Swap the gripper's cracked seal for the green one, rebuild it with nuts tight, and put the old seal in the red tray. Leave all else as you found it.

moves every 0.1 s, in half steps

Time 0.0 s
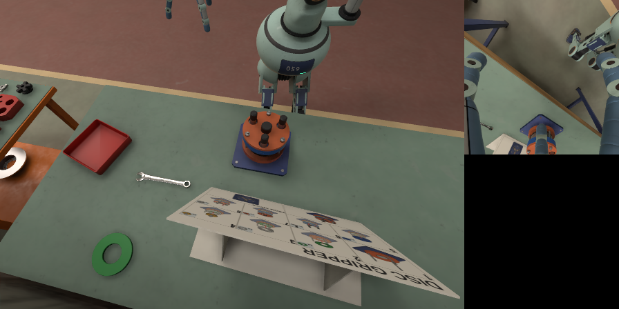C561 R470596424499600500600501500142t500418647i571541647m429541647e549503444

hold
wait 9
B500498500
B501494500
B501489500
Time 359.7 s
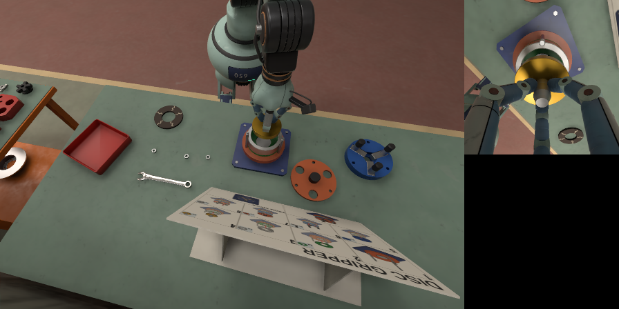C561 R523616334501600500405501469015t500485646i514509646m487508646e515511410

R500514500t499521487i474483481m524488484
R500514500
R500514500
R500514500
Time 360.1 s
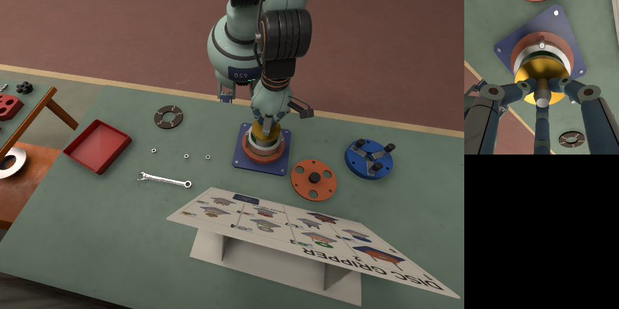C561 R523620334501600499405501469015t500485646i514509646m487509646e515512408

R499516502
R499516502
R500514500
R500514500
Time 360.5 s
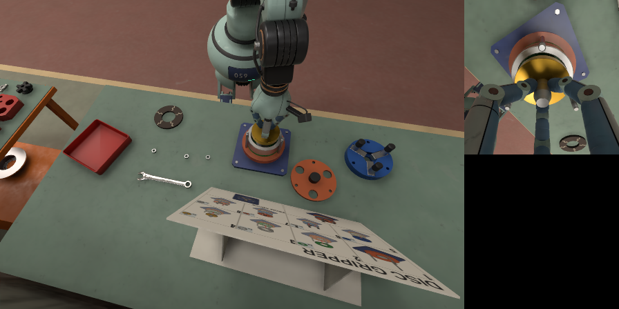C561 R523624334501600499405501469015t500485646i514509646m487509646e515513406

R500514500
R500514500
R500514500t499521488
hold
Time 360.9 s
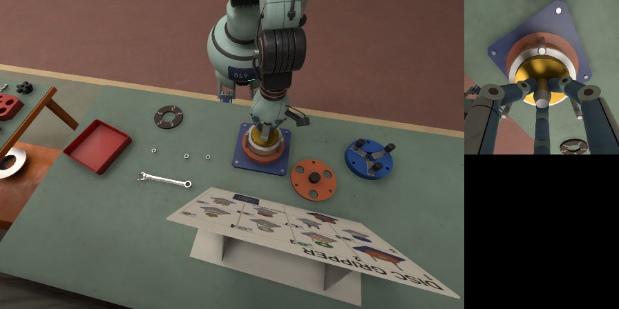C561 R523628334501600499405501469015t500485646i514509646m487509646e515514405

hold
R500500500
hold
R499500502
R500512500
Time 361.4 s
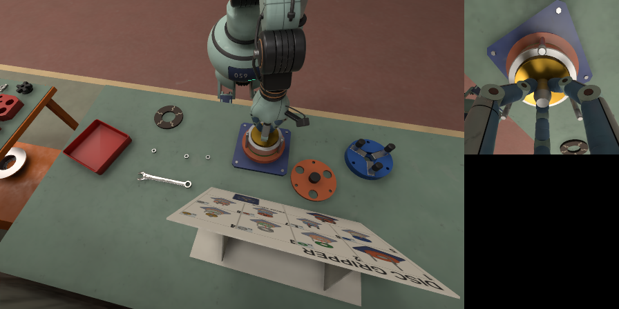C561 R523628334501600499405501469015t500485646i514509646m487509646e515514405

R500526500t499521488
R500528500t499521488
R499524502t499516491i479487487m518490489
R500512500t500506497i492495496m507496497
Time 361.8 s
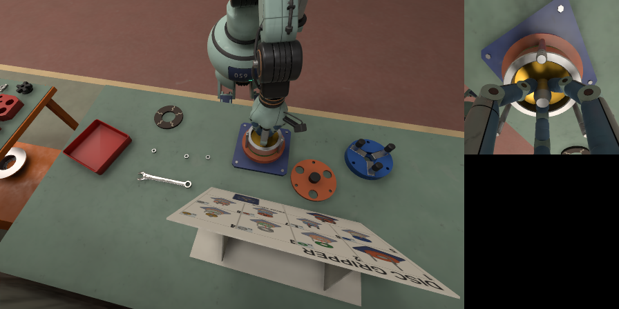C561 R523634334501600499405501469016t500485646i514509646m487509646e515516402

Rt500499500i501500500m499501500
Rt500497500i502502500m497502500
Rt500495500i504502500m496503500
Rt500490500i508504500m491504500
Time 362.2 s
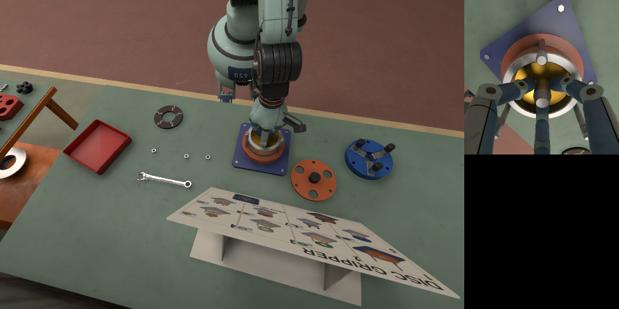C561 R523634334501600499405501469022t500482646i516511647m484511646e515517401

hold
Ri505502500m495502500
Ri502500500m497501501
R499502502m497501501
hold
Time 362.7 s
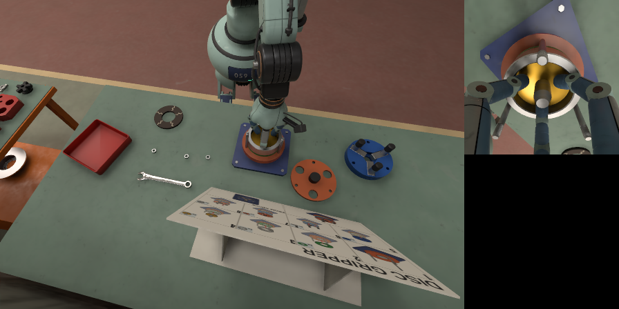C561 R523634334501600499405501469036t500473646i522513646m479513646e515517401

Ri502500500m496501501
R500502500
Rm495501501
hold
R500498500
R500484500m495501501
R500470500499500502500t500494500i507504500m489505501
R500466500t500482500i516509500m483510500
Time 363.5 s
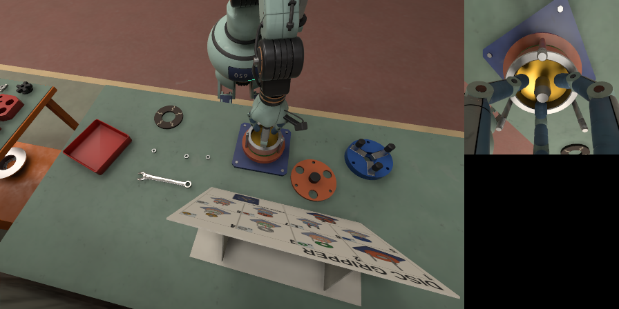C561 R523631334501600499405500469042t500472646i525514646m473514647e515515403

R500470500t500471500i525515500m477515499
R502470501t500465500i531518500m472517499
R504466499t500462500i533520500m469519500
R516466497t500472499i524514499m477514499
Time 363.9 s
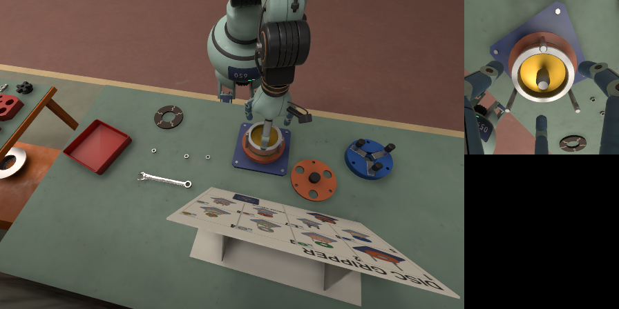C561 R523624334500600499405500469118t500432647i558533648m442533648e515513407

R527468494t500486499m487508499
R538474493500494500500
R544476493500486500500m498501500
R553484492500480500500
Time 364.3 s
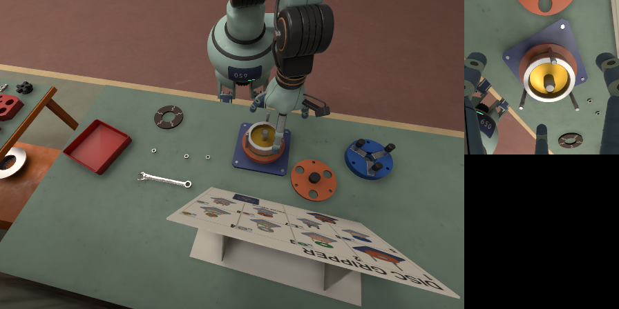C561 R531618333500600499406500465142t500418646i570541647m429541647e517512408

R557494491500476500500
R560500490500472500500
R562500490500472500500
R561500492500472500500
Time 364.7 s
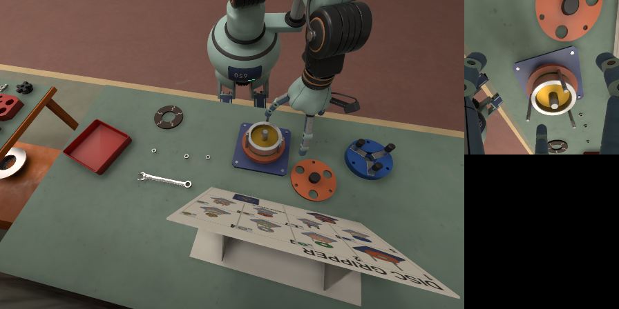C561 R544617331500600499415499447142t500418646i570541647m429541647e522514405

R562500490500472500500
R562502490500474500500
R562500490501474498500
R562500490501472498500
